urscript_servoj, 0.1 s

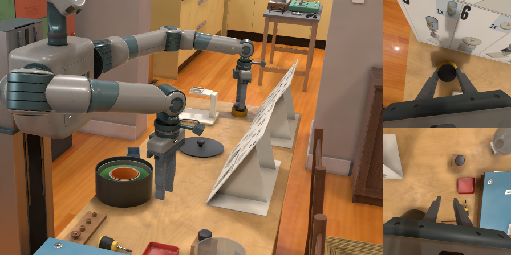R joints 122 52 -121 109 -74 79 -122, 562 -320 151, 0 0 -100, -13 -99 0, 40. L joints 97 75 -102 63 -86 86 -168, 531 753 55, 0 0 -100, 43 -91 0, 57. Torso joints 613. Base. Camera 979 -1506 846, -26 89 -37, 95 31 6
servoj([2.1224, 0.9041, -2.1070, 1.9054, -1.2831, 1.3820, -2.1294]) # right
rq_move(176) # right
servoj([1.6925, 1.3169, -1.7862, 1.0950, -1.4958, 1.4979, -2.9305]) # left
rq_move(142) # left
set_torso([0.613])
set_base([0.000, 0.000, 0.0000])

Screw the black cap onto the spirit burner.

servoj([1.6957, 1.3170, -1.7845, 1.0935, -1.4968, 1.5034, -2.9232]) # left
rq_move(120) # left
set_base([0.000, 0.000, 0.0002])
